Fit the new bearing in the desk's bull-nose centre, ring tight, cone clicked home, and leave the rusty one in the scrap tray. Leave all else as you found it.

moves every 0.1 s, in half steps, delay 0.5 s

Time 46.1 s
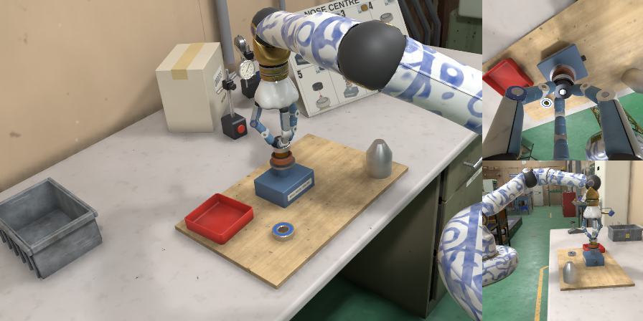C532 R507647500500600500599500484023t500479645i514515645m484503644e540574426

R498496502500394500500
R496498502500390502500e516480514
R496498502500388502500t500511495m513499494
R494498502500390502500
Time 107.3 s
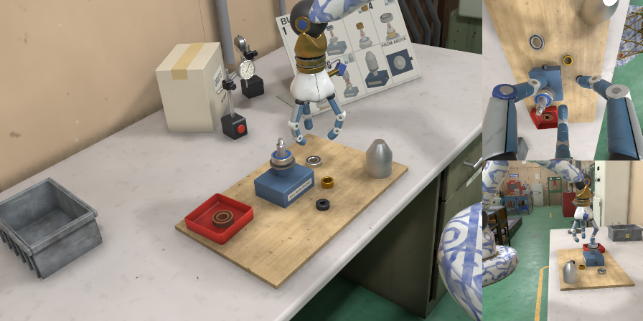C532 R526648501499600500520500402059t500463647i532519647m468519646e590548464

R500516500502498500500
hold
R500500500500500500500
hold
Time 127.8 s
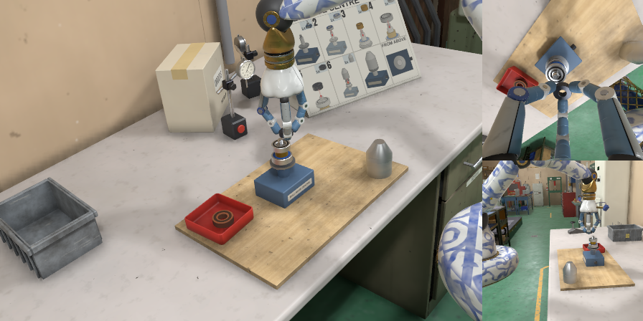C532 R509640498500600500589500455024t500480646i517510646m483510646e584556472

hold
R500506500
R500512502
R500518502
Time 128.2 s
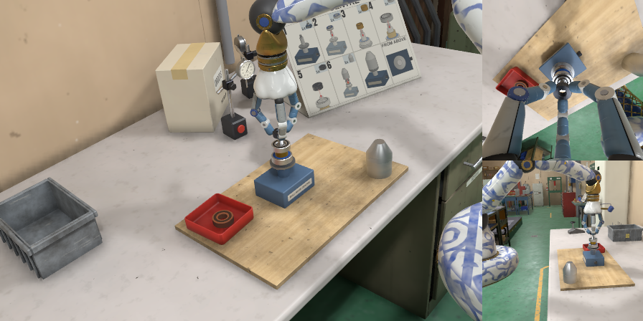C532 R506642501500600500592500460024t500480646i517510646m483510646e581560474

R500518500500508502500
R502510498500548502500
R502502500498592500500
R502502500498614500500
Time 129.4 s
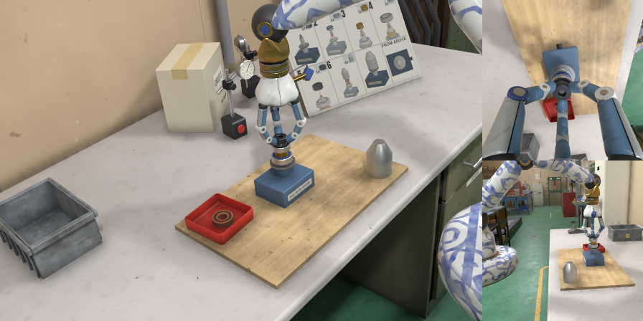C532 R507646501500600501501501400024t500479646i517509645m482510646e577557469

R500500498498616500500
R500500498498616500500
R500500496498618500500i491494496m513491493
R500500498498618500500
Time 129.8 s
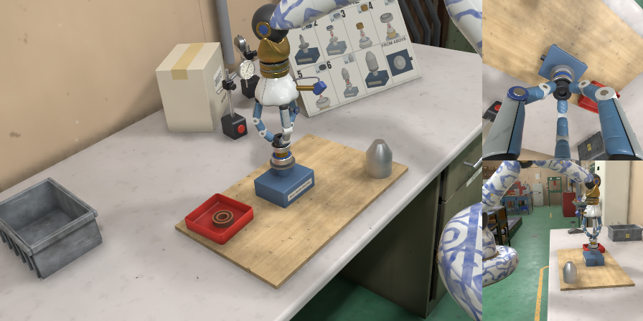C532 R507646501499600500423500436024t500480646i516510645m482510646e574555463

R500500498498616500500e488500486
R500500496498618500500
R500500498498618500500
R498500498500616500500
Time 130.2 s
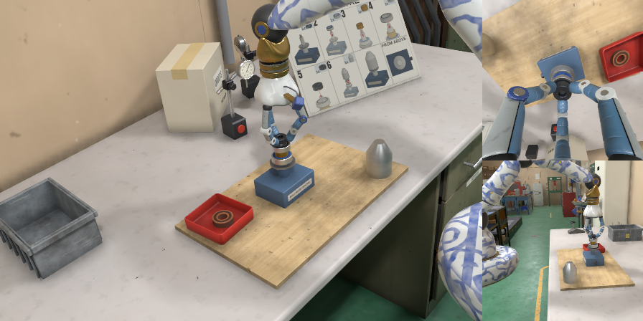C532 R507646501499600500402499520024t500480646i517510645m482510646e571554459

R498500498500618500500
R498500498498618500500t500509496i489495495m511489493
R500500498498618500500
R500500498500616500500
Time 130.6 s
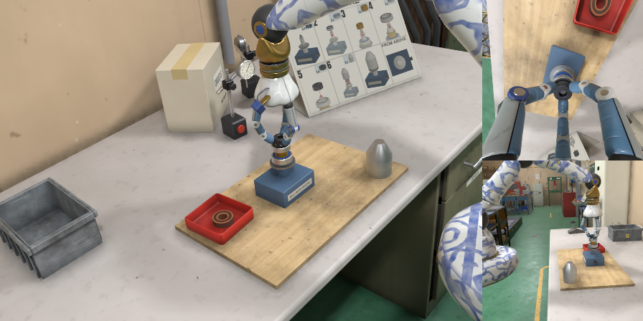C532 R507646501500600500454500589024t500481646i517510646m483511646e568554455

R500500498500616500500
R500500498498618500500
R500500498498618500500
R500500498500618500500
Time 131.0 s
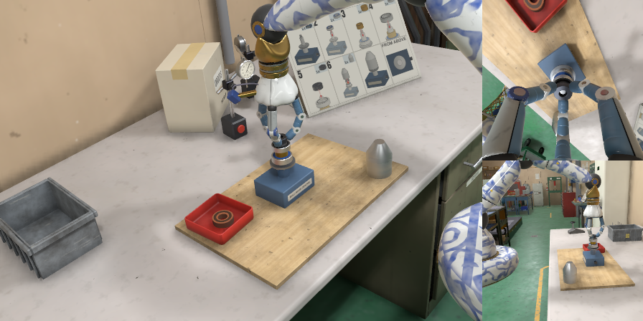C532 R506646501500600500541500591024t500481646i518510646m483511646e564554450

R500500498500616500500
R500500498498616500500
R500500498498610500500
R500500498500568500500
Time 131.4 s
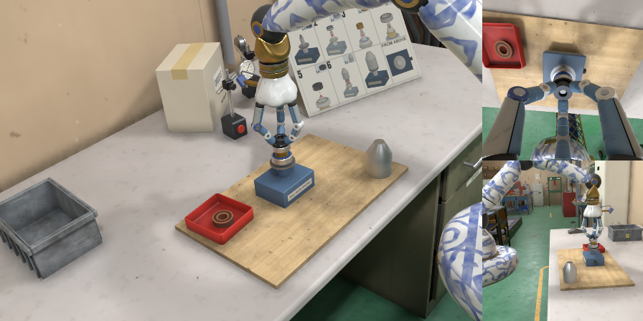C532 R506646501500600500597500525024t500480646i518510646m483511645e561555446

R500500498500522500500
hold
Ri488496495m510490495
Rt500508497i491497496m507492496
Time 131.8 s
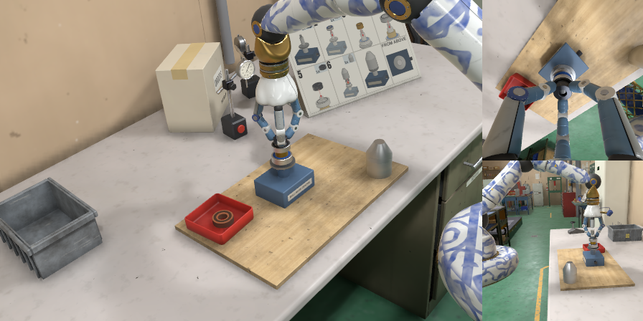C532 R507646501500600500581500442024t500480646i518510646m483510645e557557441

Rt500503499i497499499m503497499
Rt500499500i501500500m500501500e494504496
Rt500499500i501501500m499501500
R500500498500492500500t500498500i501501500m498501500e492506492
R500500500500450500500t500498500i502501500e496502498
R500500500500406500500t500496500i503502500m496502500
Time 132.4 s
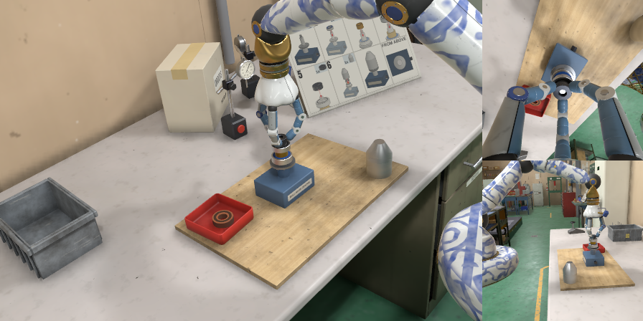C532 R507646501500600500568501426024t500480646i518510646m483510646e555557440

R502500502502386500500i503502500
R500500500502382500500
R500500500502382500500t500499500m498501500
R500500502502384500500t500499500
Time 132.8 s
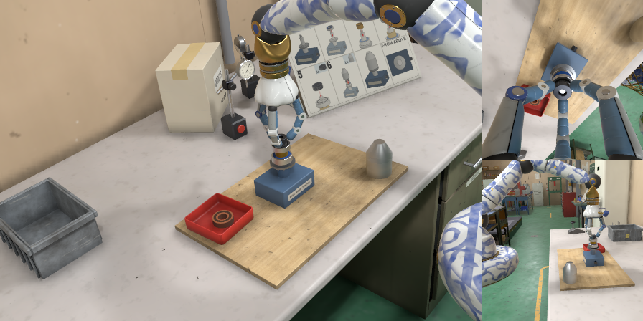C532 R507646501499600500570501428028t500477647i520511646m482511646e554558438

R502498500500384500500i501501501m498501501
R500498500500382500500t500499500
R500500500500382500500
R500500500502382500500
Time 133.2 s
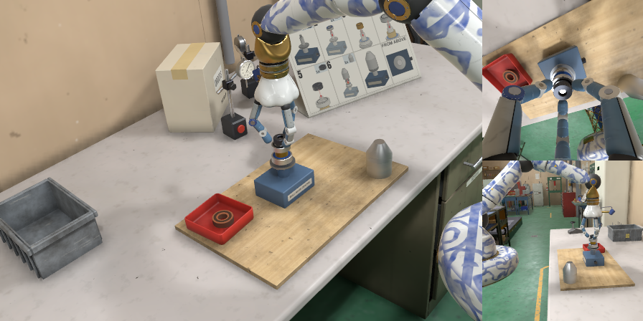C532 R507646500500600500600500499036t500474647i523513646m478513646e557557442

R500498500502384500500
R500498500500384500500
R500500500500384500500
R500500500500382500500
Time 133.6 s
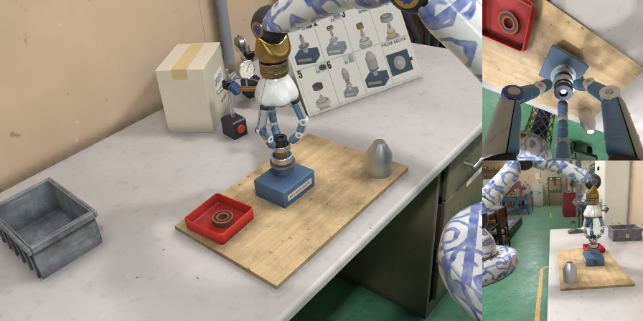C532 R507646501500600500563500577039t500473647i524514647m477514647e561555446

R502500500500384500500
R500500500500384500500
R500500500502384500500
R500500500502382500500
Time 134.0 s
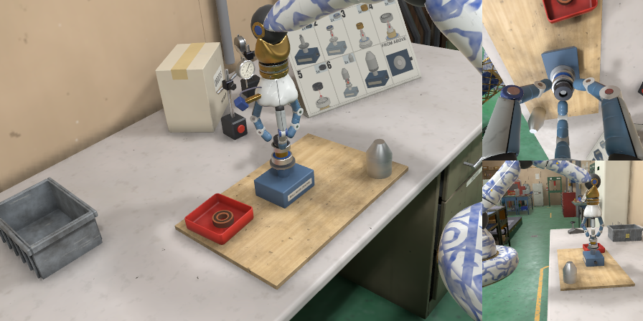C532 R507646501500600501480499598040t500472647i524514647m476514647e564554450

R500500500500382498500
R500500500500384498500
R500500500502382500500
R502500500502382500500
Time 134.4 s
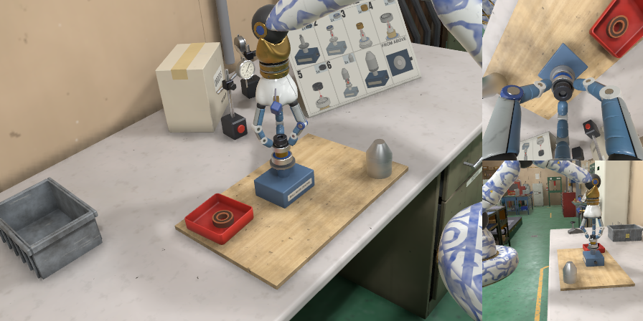C532 R507646501500600500411500546040t500472647i524514647m476514647e568554455

R502500500500384500500
R500500500500384500500
R500498500500382500500
R500500498502382500500
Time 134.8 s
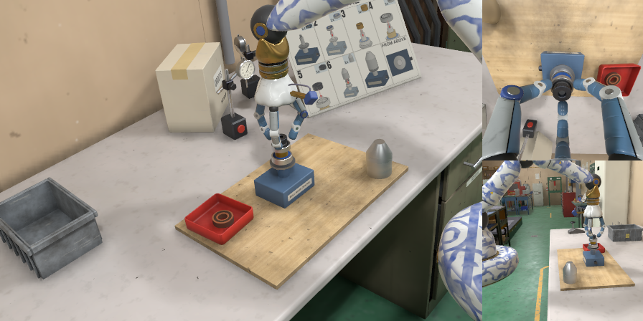C532 R506646501500600500409500459040t500472647i524514647m476514647e571554459

R500502500502382500500e520512530
R500500500500382500500
R500500500500384500500
R500500500500392500500e516516528
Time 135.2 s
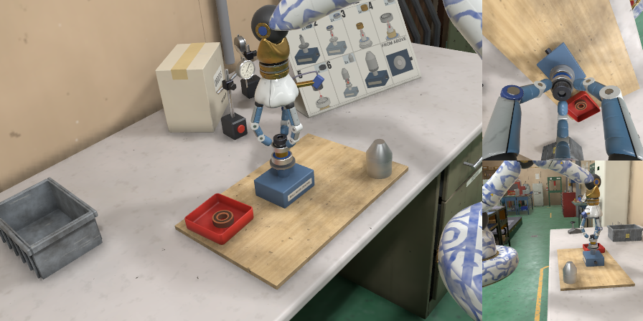C532 R507646501500600500475500403040t500472647i524514647m476514647e574555464

R502498500500434500500
R500498502500476500500
hold
hold
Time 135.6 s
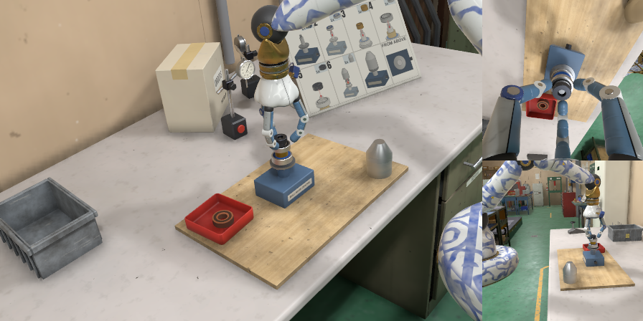C532 R507646500500600500560500420040t500472647i524514647m476514647e578558470

Rt500503500i497498500m503498500
Rt500505500i495497500m505497500
Rt500505500i495497500
Rt500505500i495497500m505497500
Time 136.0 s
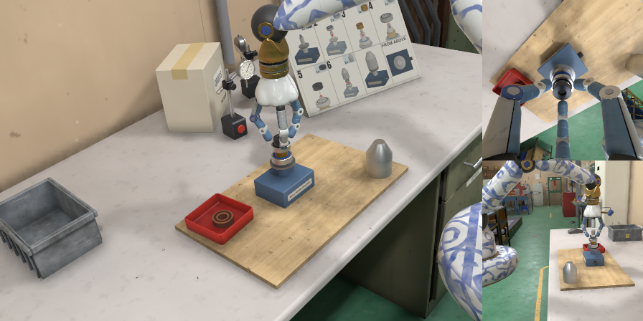C532 R507646500500600500592500461040t500472647i524514647m476514647e580560474

Rt500501500i497499499m502499499
Rt500505498i493496497m507496497
Rt500506497i492495496m507496496
Rt500506497i492495496m507496497
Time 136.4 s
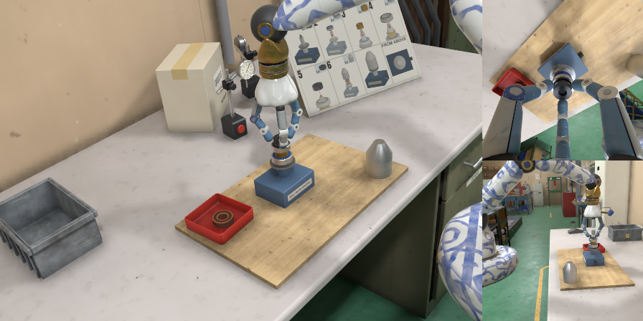C532 R506646500500600500592500461033t500476647i521512647m479512647e580560474

R500500500500508500500t500507497i491494495m508495496
R500500498500550500500
R500500498500594500500i491495496
R500498500500614500500i490495496
R500498500500618500500t500509497i488495495m509494496
R502500500500618500500t500510496i487494494m510493495
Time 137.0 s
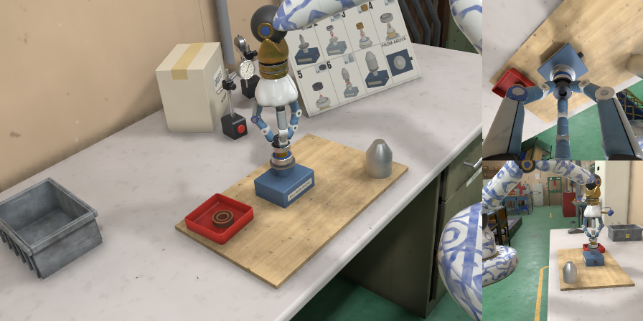C532 R506646501500600500592500461025t500479646i518510646m483510646e580560474

R502500500500618500500m511493495
R500498500498618500500i488493494
R500498498498618500500
R502500498500616500500
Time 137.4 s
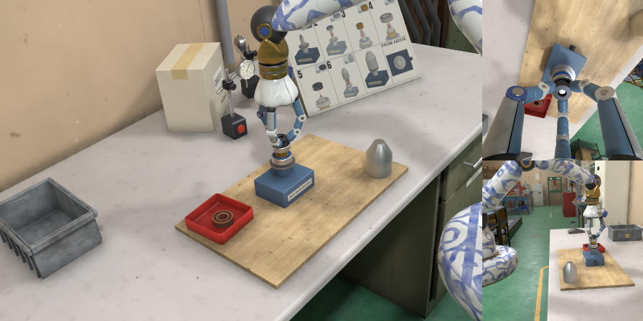C532 R506646500500600500555500416025t500479646i518510646m484510645e578558470

R502500498500616500500
R502498498498616500500
R502500498498618500500
R502500498498618500500m513493493
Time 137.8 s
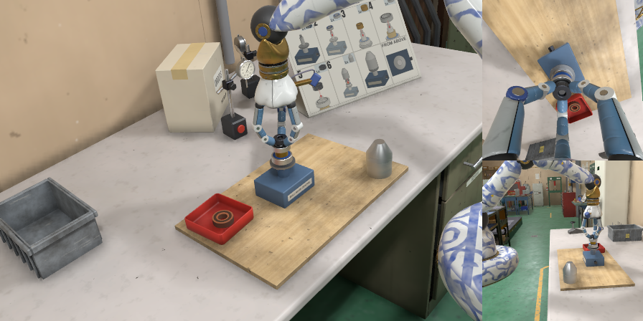C532 R506646501500600500468500405024t500479646i517510646m483509646e574556465

R502500498498618500500
R500500498498618500500e490498484
R500500496498616500500
R500500496498616500500
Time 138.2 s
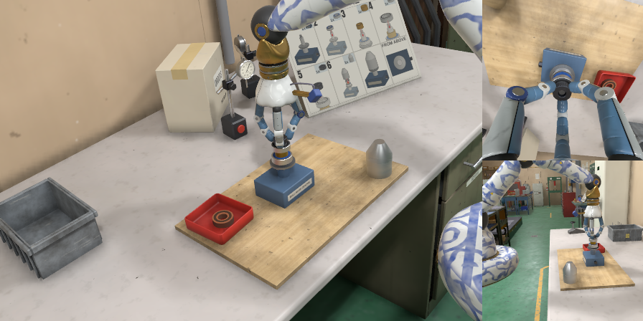C532 R506646501500600500406500465024t500479646i517510646m483509646e571554460

R500500496500618500500
R500500496500618500500
R500500496498616500500
R500500496498618500500
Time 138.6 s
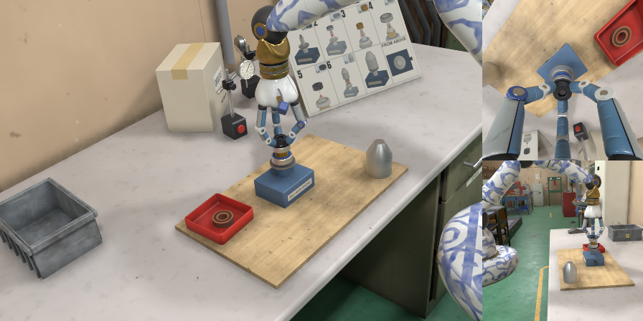C532 R506646501500600500414500551024t500480646i517510646m483510646e568554456

R498500496498618500500
R498500496498616500500
R498500498500616500500
R498500498500618500500m511491494
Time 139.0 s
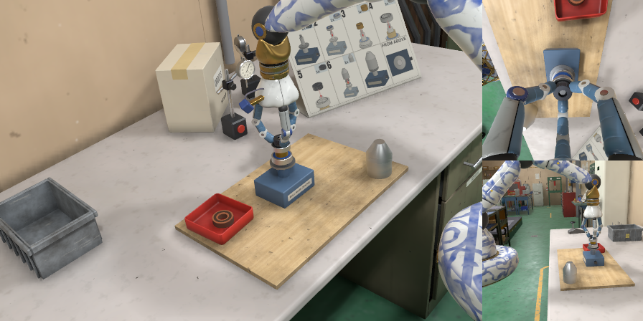C532 R507646501500600501486499599024t500480646i517511646m483510646e565554451

R500500498498618500500
R500500498498616500500
R498500498500616500500
R500500498500616500500
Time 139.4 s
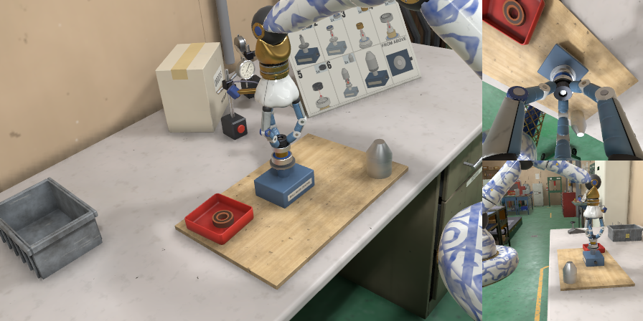C532 R507646501500600500568500573024t500480646i518510646m484511646e561555447

R500500498498610500500
R500500498498568500500
R500500500500524500500
R500500500
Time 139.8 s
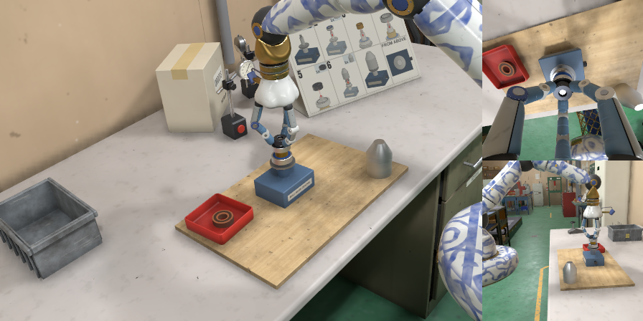C532 R507646501500600500600500493024t500480646i518510646m484510646e558556443

Rt500508497i488495495m508493496
Rt500505498i493497497m504496498
Rt500502499i497499499m502499499
Rt500499500i501500500m500501500
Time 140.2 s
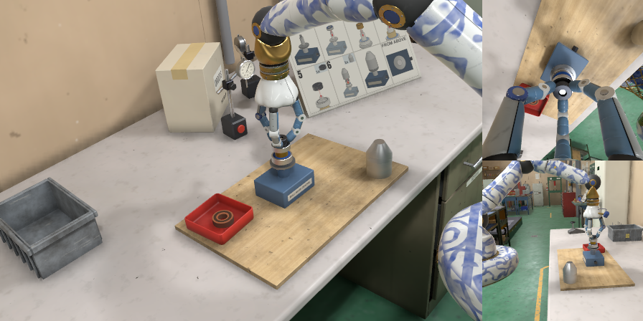C532 R507646500499600500569500428024t500479646i518510646m484510645e554558439

Rt500499500i501500500m499501500
R500500500500492500500t500498500i502501500m499501500
R500500500500450500500t500498500i502501500m498501500
R500500500502406500500t500496500i504503500m495502500
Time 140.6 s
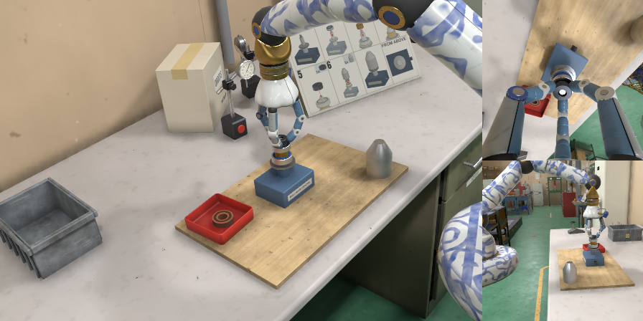C532 R507646501500600500568501426025t500479646i518510646m484510646e554558439

R500498500502386500500m495502500
R500498500502384500500t500497500m495502500
R500500500500382500500
R502498500500382500500
R502498500502382500500
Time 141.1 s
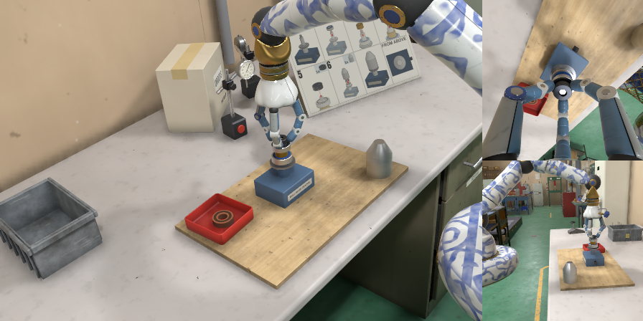C532 R506647500500600500579500438030t500476646i521511647m482511646e555558440

R500500500502384500500
R500500500500384500500
R500498500500382500500
R500498500500382500500
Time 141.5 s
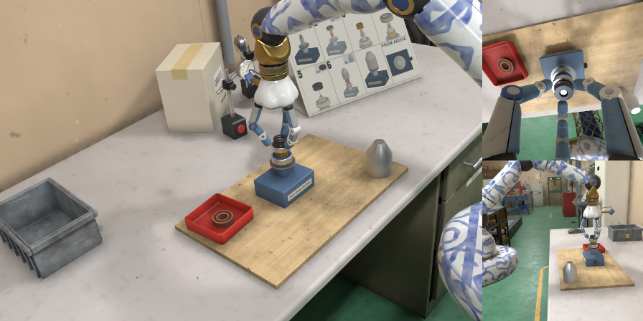C532 R506647500500600500598500521039t500473646i524514647m477513646e559556444

R500500500500384500500
R500500500500384500500
R500500500502384500500
R500500500502382500500
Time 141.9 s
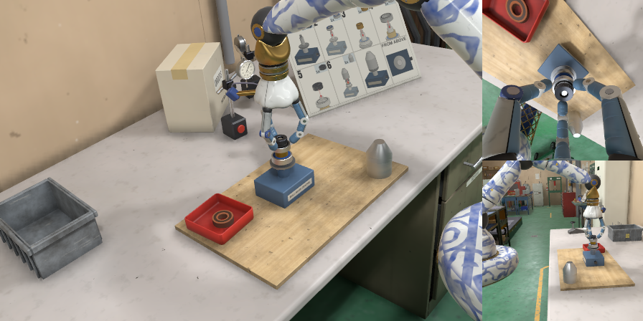C532 R506647500500600500545500589039t500472646i524514647m476514646e562554448

R500500500500382500500
R500500500500384500500
R500500500500384500500
R500498500502382500500
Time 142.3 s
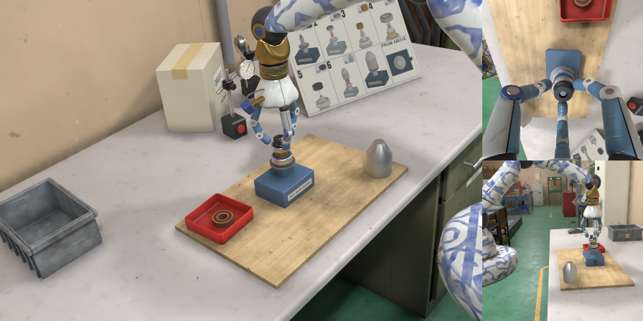C532 R507646500500600500458500591039t500472646i524514647m476514646e566554453

R500498500502384500500
R500500500500382498500
R500500500500384498500
R500500500502382500500
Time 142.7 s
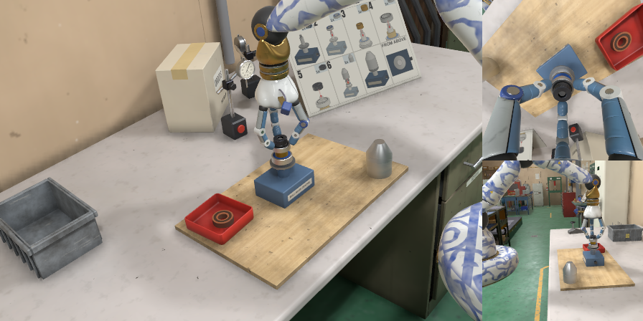C532 R506647500500600500403500525039t500472646i524514647m476514646e569554457

R502500500502382500500
R500500500500384500500
R500500500500384500500
R500498500502384500500
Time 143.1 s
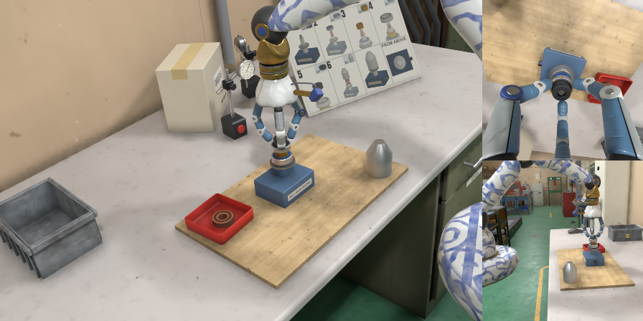C532 R506646500500600500420500440039t500472646i524514647m476514646e572555462

R502500500502384500500
R500500500500382500500
R500500500500390500500e516518530
R500500500500434500500
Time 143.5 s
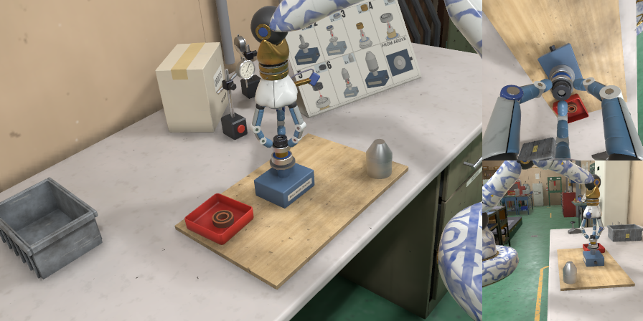C532 R506647500500600500497500400039t500472646i524514647m476514646e575556466

R500500500500478500500
hold
R502500500500500500500
hold
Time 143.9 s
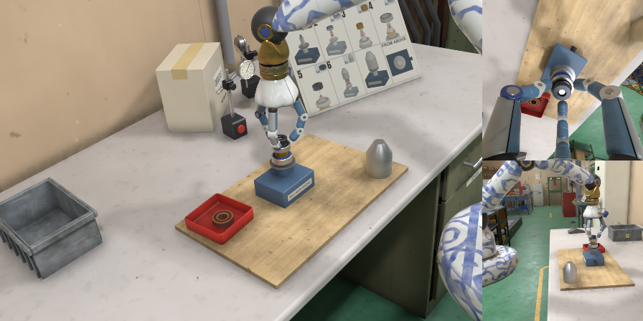C532 R506646500500600500576500435039t500472646i524514647m476514646e578558471

Rt500502500i497499500m501499500
Rt500504500i496498500m503498500
Rt500504500i496498500
Rt500504500i496497500m503498500
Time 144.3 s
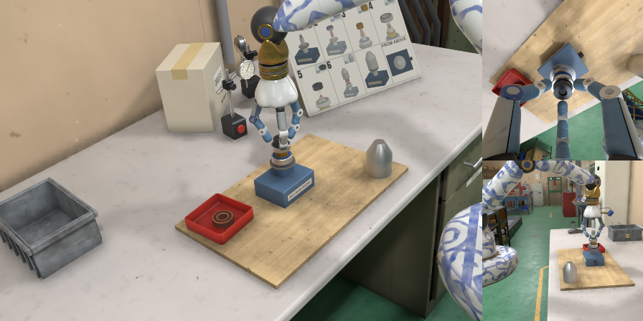C532 R506647500500600500592500460039t500472646i524514647m476514646e580560474

Rt500504500i496497500m503498500
Rt500504500m503498500
Rt500499500i499500500m503499501
Rt500502499i496498498m502500499
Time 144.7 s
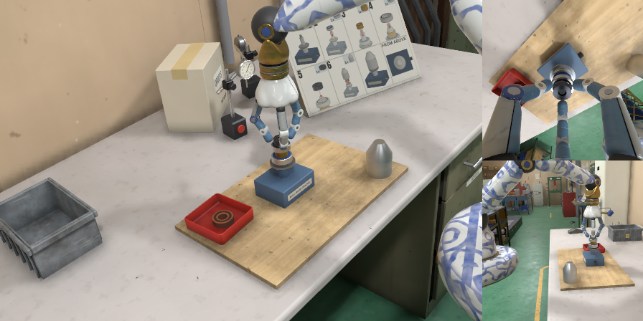C532 R507647500500600500592500461036t500474646i522513647m477513646e580560474

Rt500507497i491495496m506497497
Rt500511495i486492493m511494494
R500500500500508500500t500511496i486492493m511493495
R500498500500550500500t500509496i489493494m508495496
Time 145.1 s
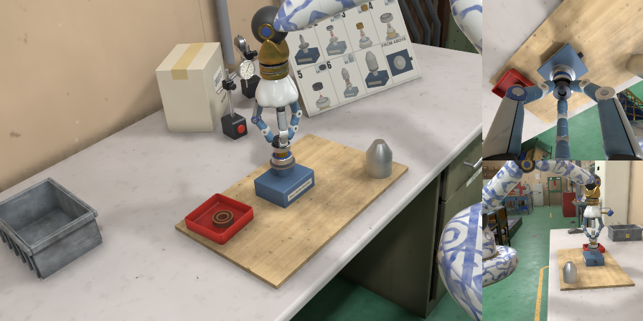C532 R507646501500600500592500460028t500478647i519511647m481510646e580560474

R500498500500594500500t500507498i491494496m505496498
R500498500498614500500t500508497m506496497
R500498500498618500500t500509497i489493495m508495496
R500500500500618500500t500510496i488492494m509494495
R500500500500616500500t500511496i487492494m510494495
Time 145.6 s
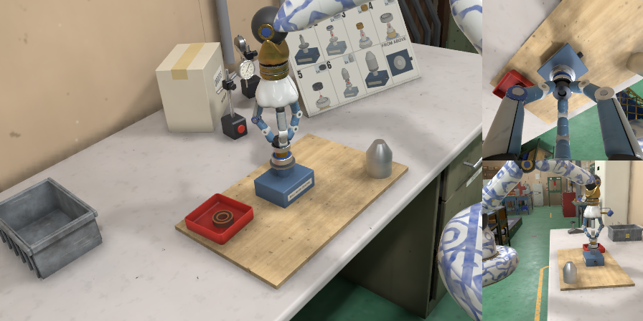C532 R507647501500600500589500454025t500479646i517510646m483510645e580560474

R502498500500618500500
R502498500500618500500
R502500500498616500500i488491493
R500500500498616500500
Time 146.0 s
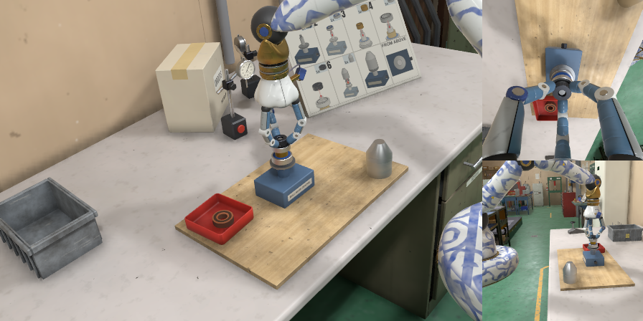C532 R506647501500600500524500403025t500479646i517510646m483510645e577558469

R500498498500618500500
R502498498500618500500
R502500498498616500500
R502500498498618500500
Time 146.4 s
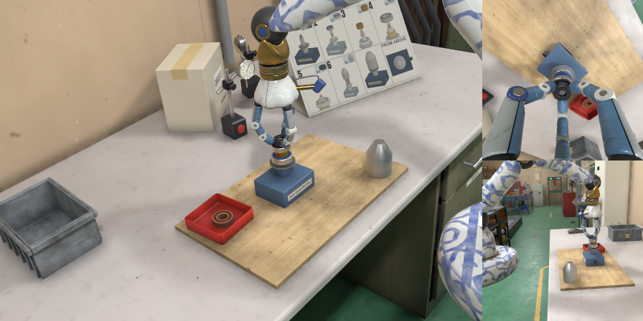C532 R506647501500600500439500421025t500479646i516511646m482510646e574555464

R500500498500618500500
R500500498500616500500
R502500498498616500500
R500500498498618502500
